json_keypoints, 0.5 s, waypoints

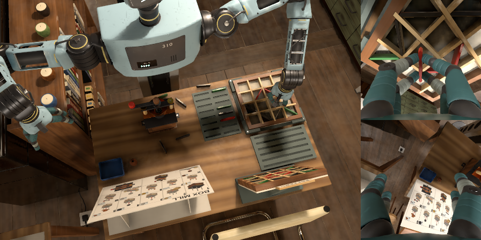R 285 -393 353, 0 0 -100, -50 87 0, 112, tips 19 -66 131, 19 66 131, -19 66 131, -19 -66 131. L 245 485 55, -5 6 -100, -72 -69 0, 0, tips 18 7 130, 19 -9 131, -19 -8 130, -19 8 130. Base. Camera 686 -37 1232, -35 6 -93, 23 97 -2
{"right": {"points": [285.4, -393.0, 473.5, 318.1, -450.2, 353.5, 252.7, -335.9, 353.4], "thumb": [18.6, -65.9, 131.1], "index": [18.6, 65.7, 131.2], "middle": [-18.6, 65.7, 131.2], "ring": [-18.6, -65.7, 131.2]}, "left": {"points": [250.7, 477.7, 174.5, 237.7, 477.6, 54.8, 252.1, 491.4, 54.9], "thumb": [18.2, 7.2, 129.9], "index": [18.6, -8.7, 130.7], "middle": [-18.6, -8.4, 130.1], "ring": [-18.6, 7.6, 129.9]}, "base": [0.0, 0.0, 0.000]}

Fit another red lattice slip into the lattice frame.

{"right": {"points": [285.4, -393.4, 473.3, 318.1, -450.6, 353.3, 252.6, -336.3, 353.3]}, "left": {"points": [250.5, 478.4, 170.6, 237.4, 479.0, 50.9, 251.8, 492.9, 51.1], "thumb": [18.2, -20.8, 111.8], "index": [18.6, 33.7, 95.0], "middle": [-18.6, 30.8, 96.6], "ring": [-18.6, -31.4, 96.6]}, "base": [-0.1, 0.1, 0.000]}
